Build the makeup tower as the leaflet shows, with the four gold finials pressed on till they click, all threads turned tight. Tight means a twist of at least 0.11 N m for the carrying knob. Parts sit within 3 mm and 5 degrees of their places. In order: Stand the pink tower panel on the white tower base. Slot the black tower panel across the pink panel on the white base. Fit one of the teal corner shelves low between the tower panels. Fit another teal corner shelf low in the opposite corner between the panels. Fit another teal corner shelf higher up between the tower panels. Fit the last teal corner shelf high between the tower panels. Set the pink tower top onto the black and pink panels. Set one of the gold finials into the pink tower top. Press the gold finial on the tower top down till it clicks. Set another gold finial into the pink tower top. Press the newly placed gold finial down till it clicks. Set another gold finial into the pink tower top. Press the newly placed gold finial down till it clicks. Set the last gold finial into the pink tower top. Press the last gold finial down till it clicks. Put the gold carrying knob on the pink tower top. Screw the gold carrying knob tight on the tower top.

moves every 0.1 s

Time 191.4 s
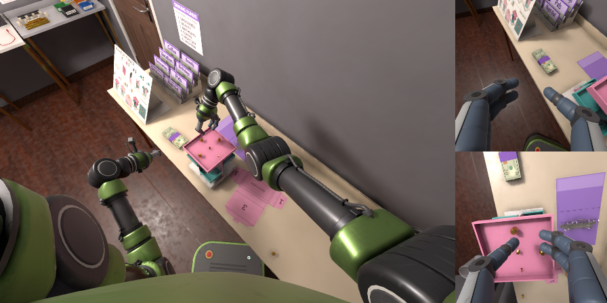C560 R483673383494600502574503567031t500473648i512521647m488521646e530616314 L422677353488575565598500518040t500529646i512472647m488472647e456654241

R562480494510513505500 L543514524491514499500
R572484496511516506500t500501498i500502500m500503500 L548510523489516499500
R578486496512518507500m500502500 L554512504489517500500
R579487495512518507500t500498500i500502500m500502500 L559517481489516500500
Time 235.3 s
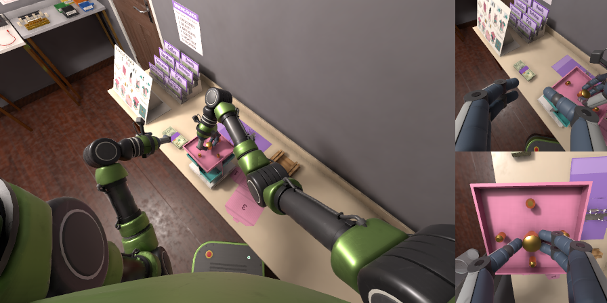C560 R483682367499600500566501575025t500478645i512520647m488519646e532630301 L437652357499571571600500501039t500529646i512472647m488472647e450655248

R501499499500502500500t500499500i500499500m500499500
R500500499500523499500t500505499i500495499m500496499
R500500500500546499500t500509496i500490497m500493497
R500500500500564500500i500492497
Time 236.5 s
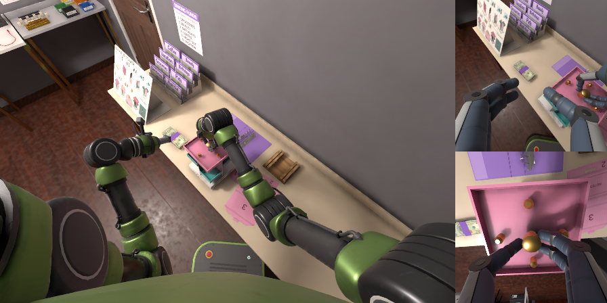C560 R483682368499600499568500427021t500480645i512519646m488517646e537644282 L437652357499571571600500501039t500529646i512472647m488472647e450655249

hold
hold
hold
Rt500507498i500494499m500495499
R501498498501496499500t500501500i500499500m500500501
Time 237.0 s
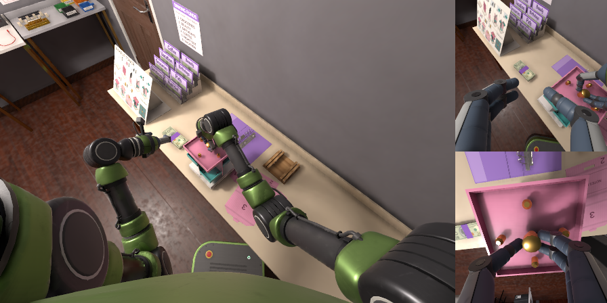C560 R483682368499600500567500426021t500480645i512519647m488517646e537644281 L437652357499571571600500501039t500529646i512472647m488472647e450655248

R501498498501476499500t500498500i500501500m500502500
R501499497500454499500t500497500i500503500m500503500
R501499498500436500500m500503499
R501499499500429500500
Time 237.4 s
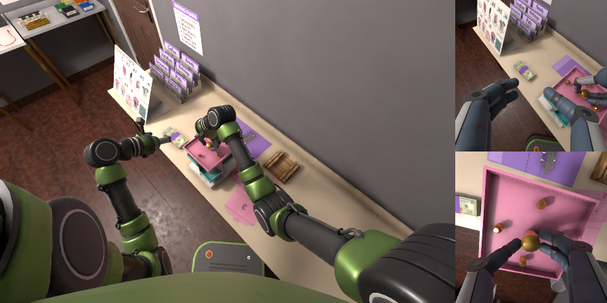C560 R483682367502600500595499467027t500476645i512522647m488520646e537643285 L437652357499571571600500501039t500529646i512472647m488472647e450655249

R500499499500426501500t500499500
R500498499500425501500i500502500m500503500
R500498499499425501500
R501498498499429501500t500503501i500495500m500497501
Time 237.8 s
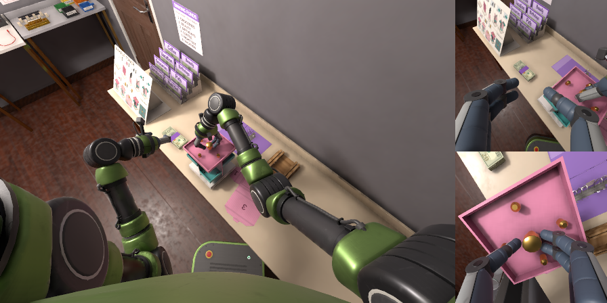C560 R483682367501600501587498550030t500476645i512523647m488522646e534635296 L437652357499571571600500501039t500529646i512472647m488472647e450655248

R501498498499449501500t500504501
R501499498t500504500
Rt500503500i500500499m500495500
R501499498500502500500t500504499i500497499m500498499
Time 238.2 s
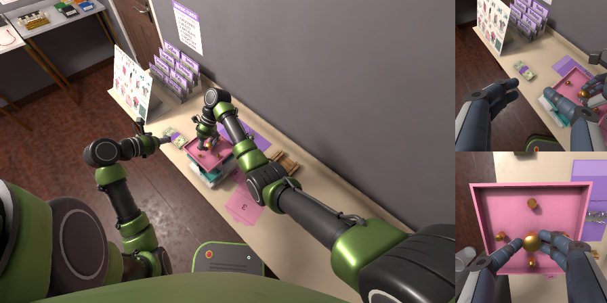C560 R483682367500600500565500576024t500479646i512520647m488519647e531630302 L437652357499571571600500501039t500529646i512472647m488472647e450655248

R501500499500523500500t500509497i500492498m500494498
R500500499500546500500t500514494i500487496m500490496
R500500500500564500500t500511496i500490497m500492497
R500499499500572501500i500490497m500492497
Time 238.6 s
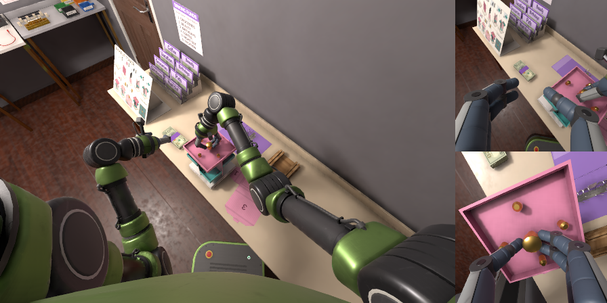C560 R483683367501600500594499535021t500480645i512519647m488518646e534635296 L437652357499571571600500501039t500529646i512472647m488472647e450655248

R501499499501574501500t500512496i500489496m500491497
R501499499501575501500t500513495i500488496m500490497
R500499500501575501500t500515494i500487495m500489496
R500499500501571501500t500511496i500490497m500492497
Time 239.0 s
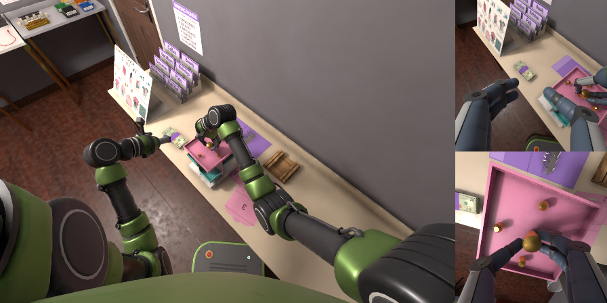C560 R483683368501600499588499452021t500481645i512519646m488517646e537642285 L437652357499571571600500501039t500529646i512472647m488472647e450655248

R500498500502550501500t500504499i500497499m500497499
R500498499502523501500t500499500i500501500m500501500
R500498499501486500500t500498500i500502500m500502500
R501499498500457500500t500497500i500503500m500503500
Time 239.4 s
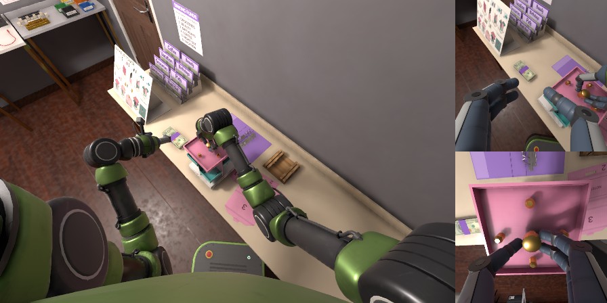C560 R483682368501600500576500435025t500478645i512521647m488519646e537644282 L437652357499571571600500501039t500529646i512472647m488472647e450655249

R501499498500437500500t500497500i500503500m500503500
R501499498500428500500m500503500
R500498499500425501500
R500498499500425501500m500502500
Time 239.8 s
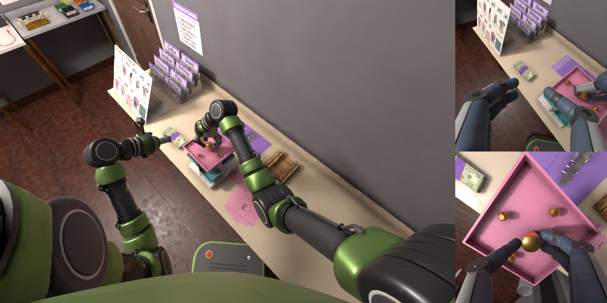C560 R483683367501600501600498510030t500476645i512524647m488522646e536640290 L437652357499571571600500501039t500529646i512472647m488472647e450655248

R500498499499425501500
R501498498499429501500t500504500i500495500m500496500
R501498498499449501500t500505500
Ri500494500m500495500
